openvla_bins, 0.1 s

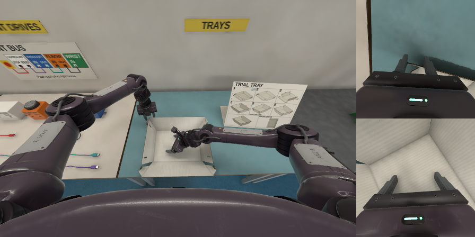R -38 155 737, -55 28 79, 40 -74 54, 100. L -186 -5 791, 0 58 82, 97 -21 14, 43. Base. Head 0 54. Camera 705, 0 -59 -81

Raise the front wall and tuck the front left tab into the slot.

128 128 128 128 128 128 233 128 128 127 128 123 120 98 128 128 128 128 128
